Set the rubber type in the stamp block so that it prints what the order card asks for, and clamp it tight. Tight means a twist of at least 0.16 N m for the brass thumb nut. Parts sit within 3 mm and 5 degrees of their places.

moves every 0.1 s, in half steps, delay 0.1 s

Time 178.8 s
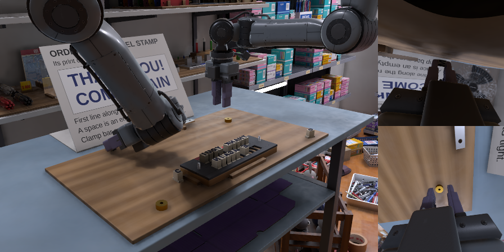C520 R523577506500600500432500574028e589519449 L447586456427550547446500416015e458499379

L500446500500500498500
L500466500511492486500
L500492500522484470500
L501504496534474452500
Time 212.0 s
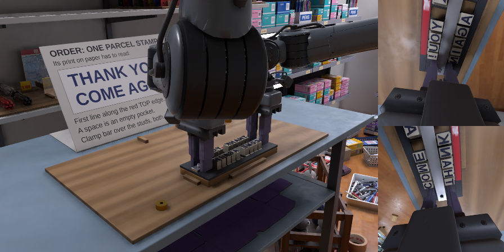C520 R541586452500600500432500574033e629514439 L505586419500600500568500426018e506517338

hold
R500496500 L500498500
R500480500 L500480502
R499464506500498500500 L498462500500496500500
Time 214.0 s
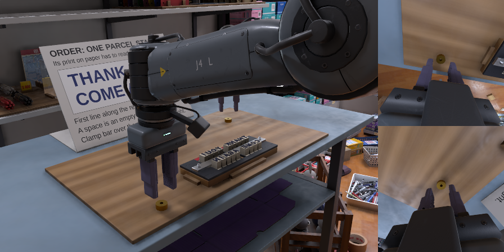C520 R529582508500600500400500502035e592519451 L485582390500600500572500570034e533506318

R500510502e510500500 L500512500e486504499
R498530502 L500530500e465506491
R498538500 L498538500e460504488
R500530502 L500530500e471502492
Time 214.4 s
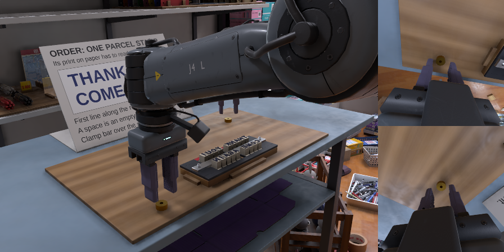C520 R529586508500600499400500502035e593519452 L485586390500600500572500570034e529507317

R502520502 L502520500e480500496
R500512500 L500512500e488500498
R498506500 L500506500e496500501
R500502500 Le498500502
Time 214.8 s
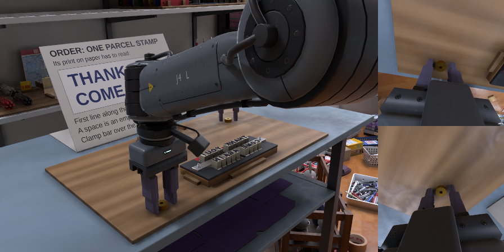C520 R529590508500600500400500502035e595519455 L485591390500600500572500570034e524507315

hold
R500500498500498500466 L500500500500500500466
R500500500
L500500500
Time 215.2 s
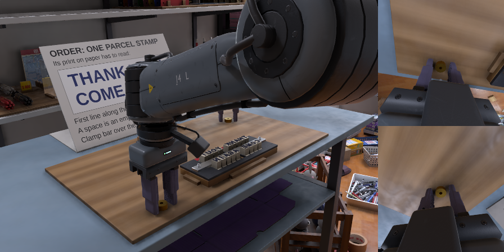C520 R528591508500600500400500501035e595519455 L485591390500600500572500570034e524507315

hold
hold
hold
hold
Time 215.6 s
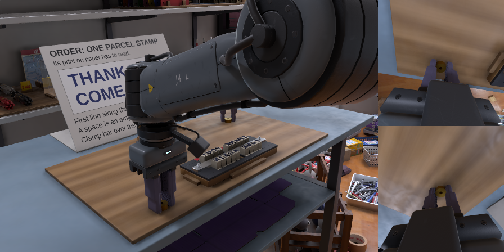C520 R529591509500600500400500501022e595519455 L485591390500600500572500570022e524507315

hold
R500490500 L500488500
R500478500 L500478500
R500470500 L500470500
R501468494 L500466502500496500500
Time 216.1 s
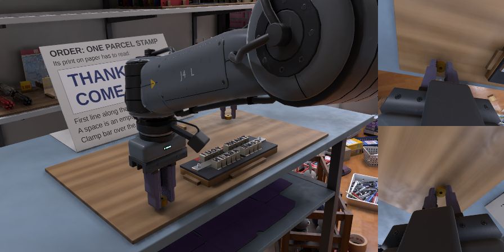C520 R529587509500600500400500501022e594519454 L485588390500600500572500570022e526507316

R507476473500500502500 L505478507500476498500
R515488446 L511492514500454498500
R525492413495500503500 L518494524500426498500
R528490387495494505500 L521494530501404496500
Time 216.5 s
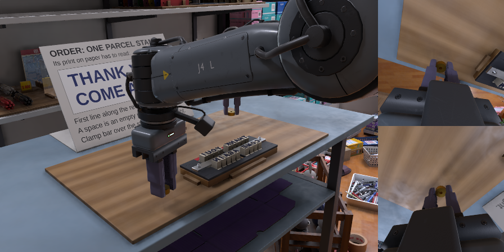C520 R531583500499600499400499501022e596520446 L487584392501600501551499586022e533507319

R532482378497464507500 L522494533501396494500
R536476379497426507500 L526494536501394494500
R533484380498402510500 L523494537499394496500
R529496383502390511500 L520492534499394496500
